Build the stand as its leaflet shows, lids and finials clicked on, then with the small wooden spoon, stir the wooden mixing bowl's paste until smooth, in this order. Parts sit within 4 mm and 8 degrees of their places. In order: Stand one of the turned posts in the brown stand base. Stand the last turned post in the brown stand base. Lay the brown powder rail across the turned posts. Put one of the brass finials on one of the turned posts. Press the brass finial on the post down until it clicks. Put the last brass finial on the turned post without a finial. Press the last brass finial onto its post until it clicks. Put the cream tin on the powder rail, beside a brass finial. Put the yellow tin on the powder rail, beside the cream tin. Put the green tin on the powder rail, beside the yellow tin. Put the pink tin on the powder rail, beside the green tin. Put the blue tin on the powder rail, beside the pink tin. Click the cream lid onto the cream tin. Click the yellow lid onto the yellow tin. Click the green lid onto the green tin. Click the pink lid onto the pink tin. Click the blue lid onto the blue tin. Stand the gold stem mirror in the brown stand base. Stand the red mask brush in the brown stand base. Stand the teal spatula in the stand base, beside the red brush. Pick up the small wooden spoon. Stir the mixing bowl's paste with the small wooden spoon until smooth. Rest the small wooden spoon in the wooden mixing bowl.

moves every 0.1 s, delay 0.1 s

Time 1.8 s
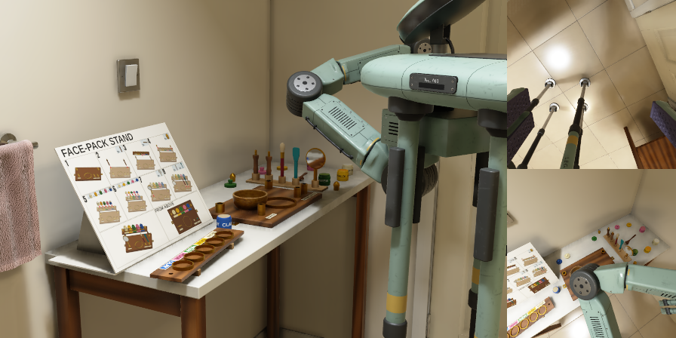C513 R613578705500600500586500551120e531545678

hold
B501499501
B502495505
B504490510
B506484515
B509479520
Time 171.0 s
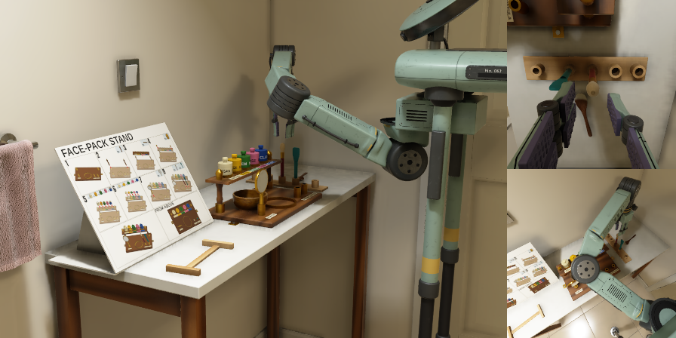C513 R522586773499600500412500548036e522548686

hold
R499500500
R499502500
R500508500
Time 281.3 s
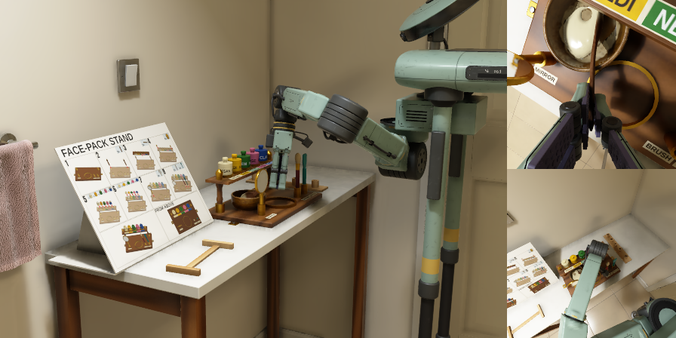C513 R515611694484595474503527596004e550553623

hold
hold
hold
hold
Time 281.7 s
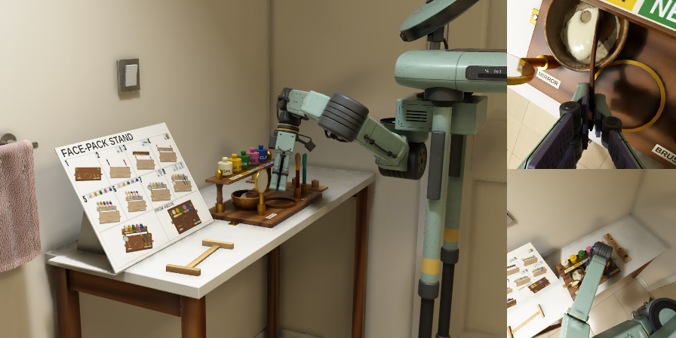C513 R515611694482594472505529595004e550553624

hold
hold
hold
hold
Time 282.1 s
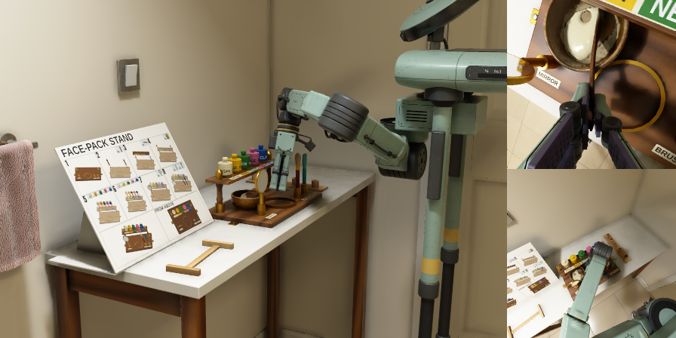C513 R516611694482594472505529596004e550553624

R500500500500500500522
hold
hold
hold
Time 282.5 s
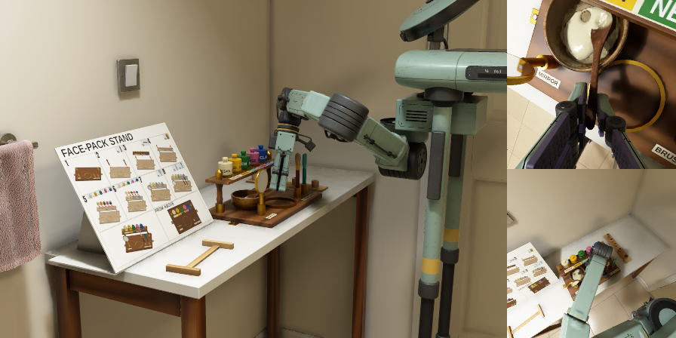C513 R516611694482594472505529596018e550553624

hold
hold
R500499501
R501492503e495504501
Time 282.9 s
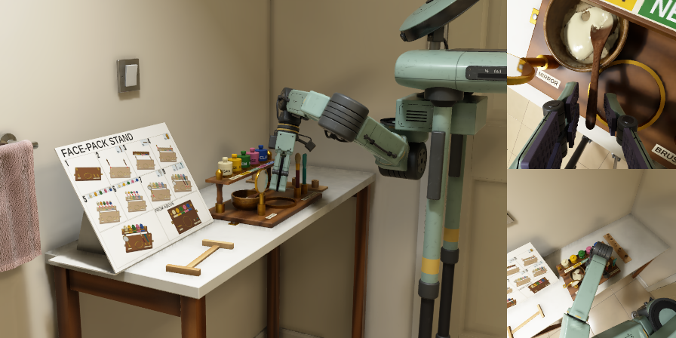C513 R516611694482594472505529596028e550552624

R503484505e495502502
R506478505e498497503
R510474505e498496504
R516468504e499496503
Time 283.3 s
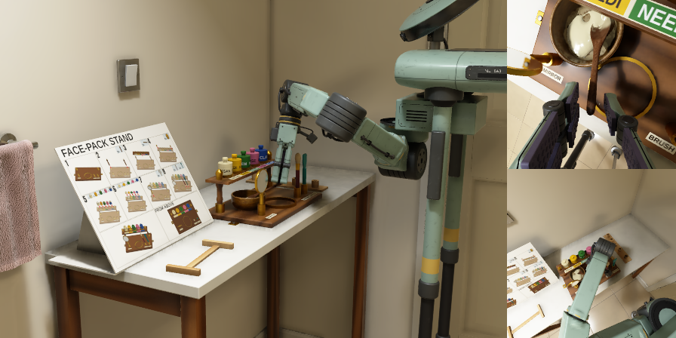C513 R518602696482594472505529596028e549552625

R522464502500500500500e501495502
R527459501e501494503
R523465500e501493503
R512483500
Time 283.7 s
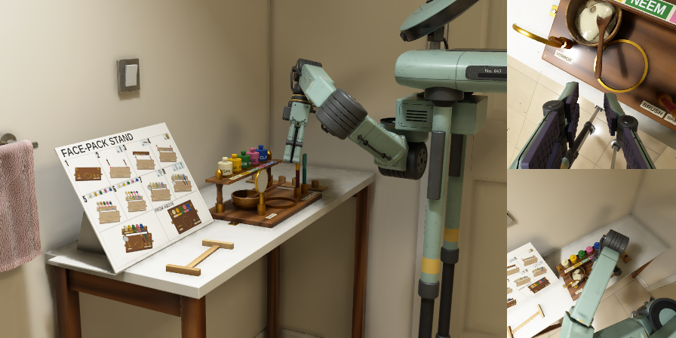C513 R527587697481594473506529596028e549550626

R503496500
hold
hold
hold
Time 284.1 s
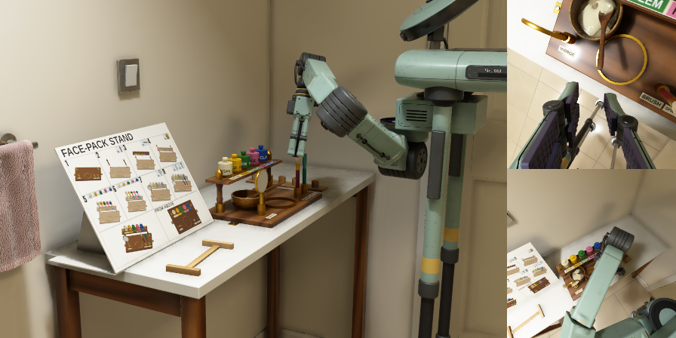C513 R528586697482594472505529596028e549549626

hold
hold
hold
hold
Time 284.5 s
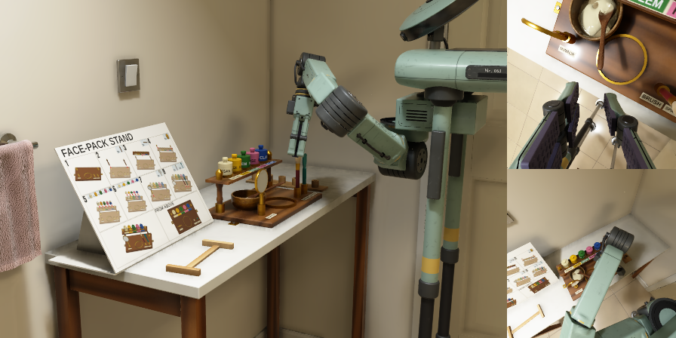C513 R528586697482594472505529596028e549549626

hold
hold
hold
hold
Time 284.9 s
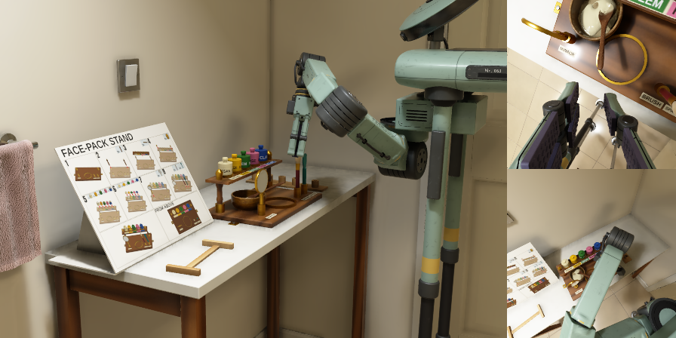C513 R528586697482594472505529596028e549549626

hold
hold
hold
hold
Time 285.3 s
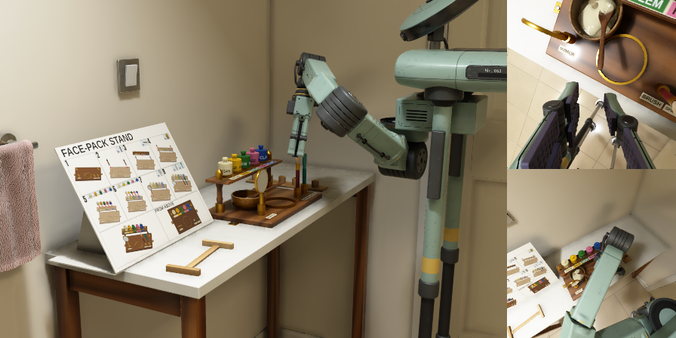C513 R528586697482594472505529596028e549549626

hold
hold
hold
hold
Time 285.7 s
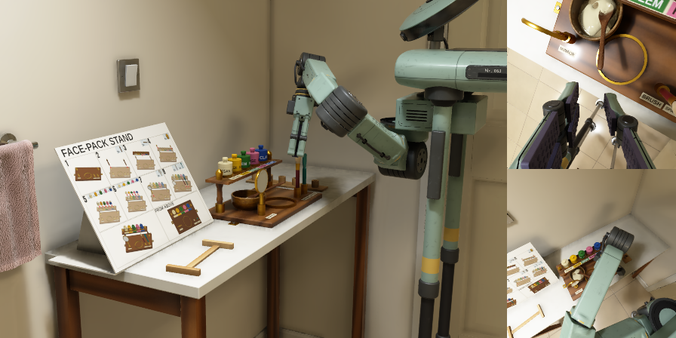C513 R528586697482594472505529596028e549549626

hold
hold
hold
hold
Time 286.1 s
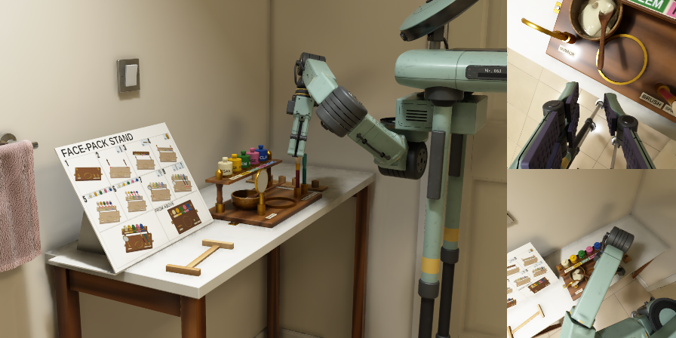C513 R528586697482594472505529596028e549549626

hold
hold
hold
hold
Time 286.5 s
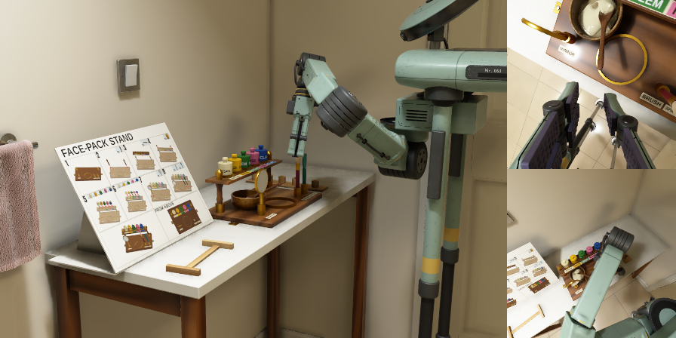C513 R528586697482594472505529596028e549549626

hold
hold
hold
hold
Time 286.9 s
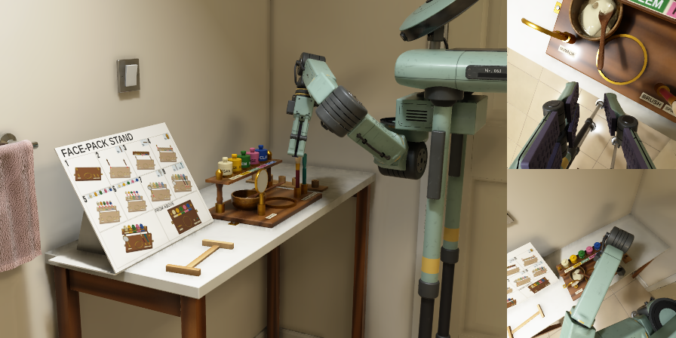C513 R528586697482594472505529596028e549549626

hold
hold
hold
hold
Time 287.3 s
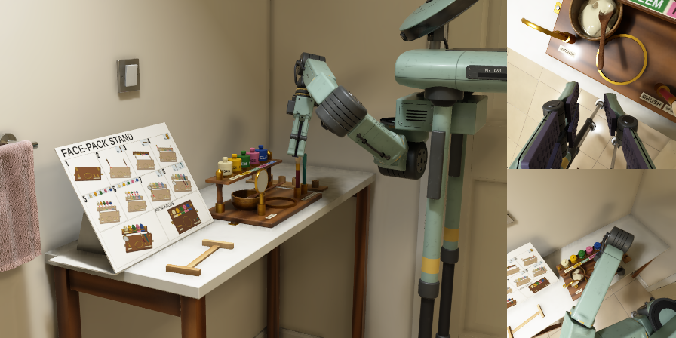C513 R528586697482594472505529596028e549549626

hold
hold
hold
hold
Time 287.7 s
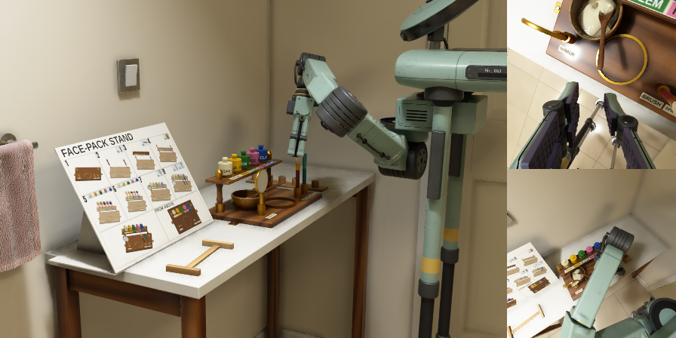C513 R528586697482594472505529596028e549549626

hold
hold
hold
hold
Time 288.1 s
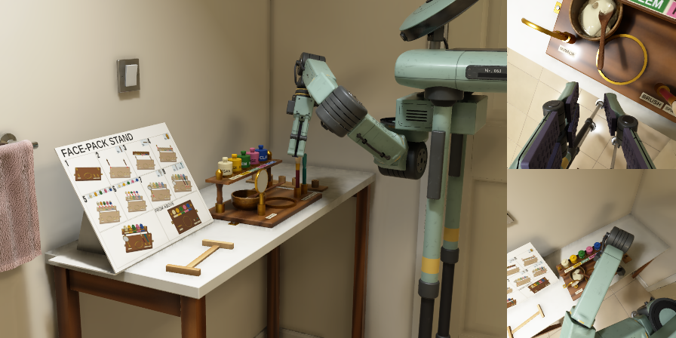C513 R528586697482594472505529596028e549549626

hold
hold
hold
hold
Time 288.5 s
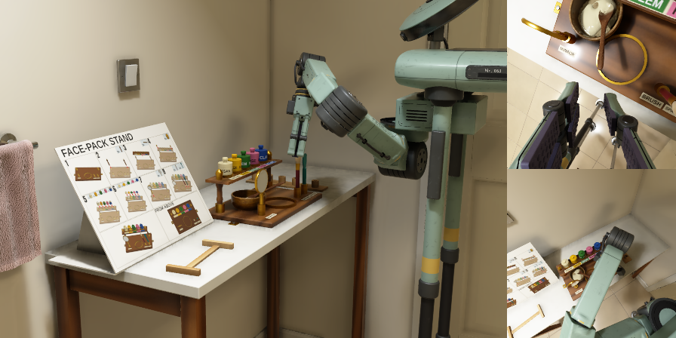C513 R528586697482594472505529596028e549549626

hold
hold
hold
hold
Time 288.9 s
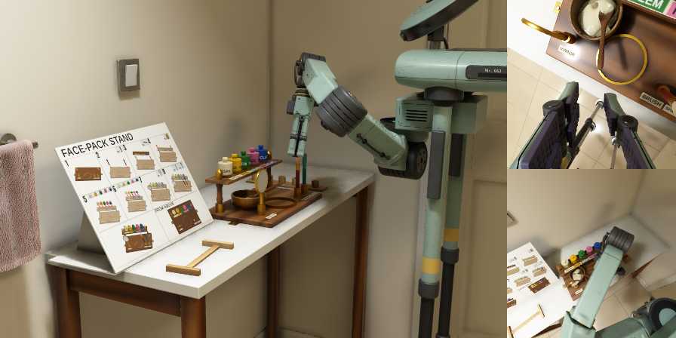C513 R528586697482594472505529596028e549549626

hold
hold
hold
hold
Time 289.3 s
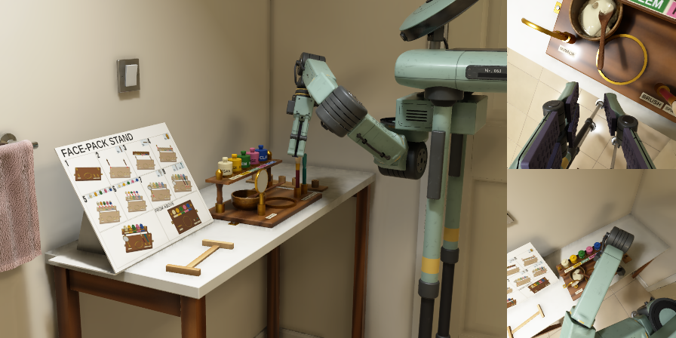C513 R528586697482594472505529596028e549549626

hold
hold
hold
hold
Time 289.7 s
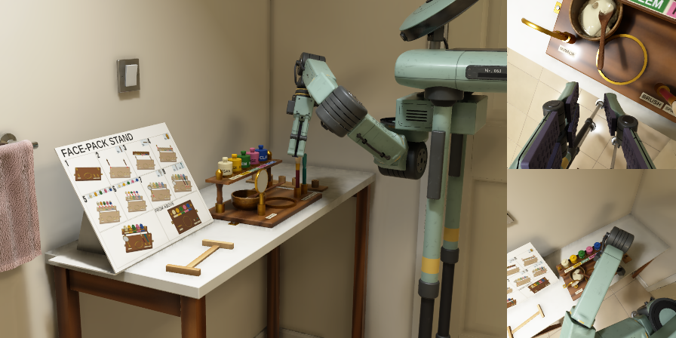C513 R528586697482594472505529596028e549549626

hold
hold
hold
hold
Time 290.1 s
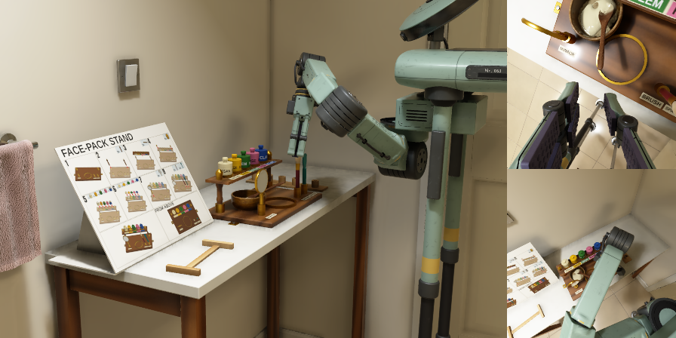C513 R528586697482594472505529596028e549549626

hold
hold
hold
hold
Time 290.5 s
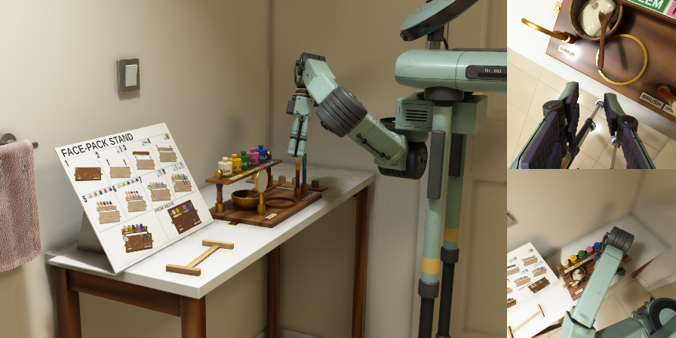C513 R528586697482594472505529596028e549549626

R500497500
R500490500e500491500
R500481500e500482500
R500475500e500476500
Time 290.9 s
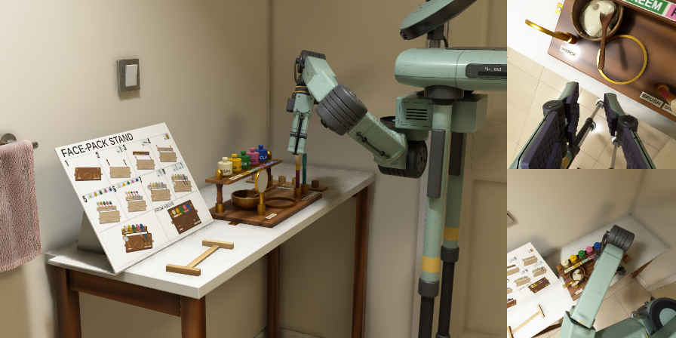C513 R528582696482594472505529596028e549546626

R500474500e500475501
R500475500e500476500
R500480500e500478500
R500488500e500485499
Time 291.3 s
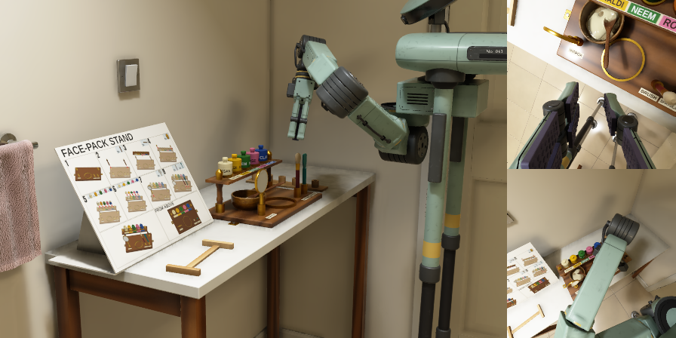C513 R528572696482594472505529596028e549536626

hold
hold
R500500500
hold
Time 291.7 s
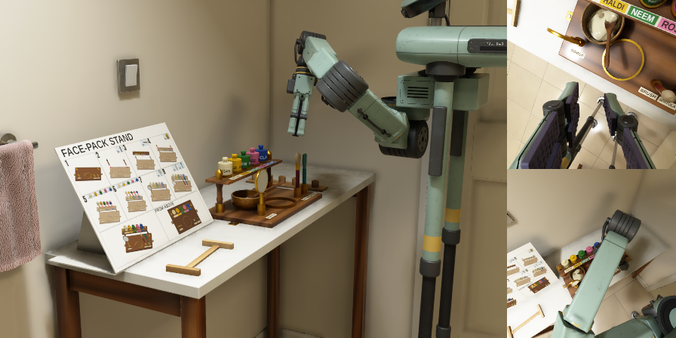C513 R528571696482594472505529596028e549535626

R500500500500500500540
R500500500500500500540
R500500500500500500540
R500500500500500500540
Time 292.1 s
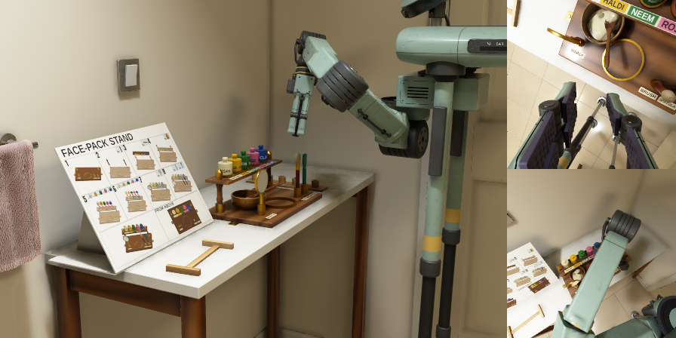C513 R528571696482594472505529596042e549535626

R500500500500500500540
R500500500500500500540
hold
hold
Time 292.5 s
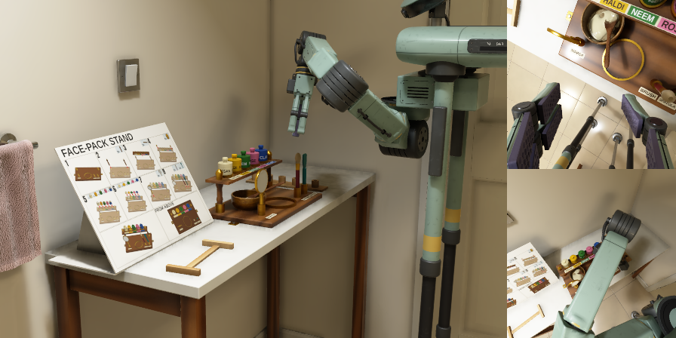C513 R528571696482594472505529596077e549535626

hold
hold
hold
hold
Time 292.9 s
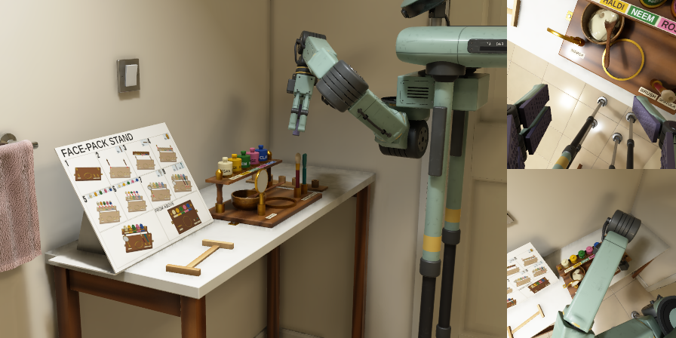C513 R528571696482594472505529596090e549535626

hold
hold
hold
hold
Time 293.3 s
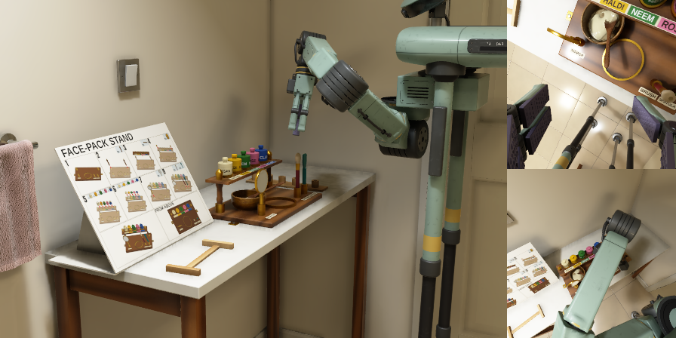C513 R528571696482594472505529596090e549535626

hold
hold
hold
hold
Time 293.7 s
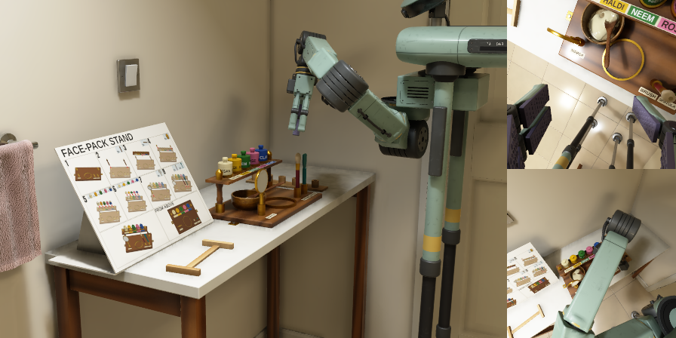C513 R528571696482594472505529596090e549535626

hold
hold
hold
hold
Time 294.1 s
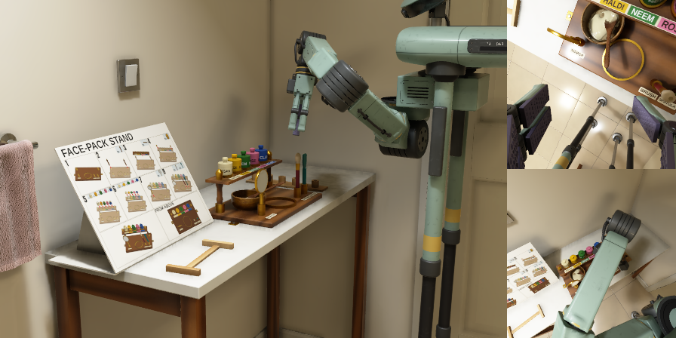C513 R528571696482594472505529596090e549535626

done
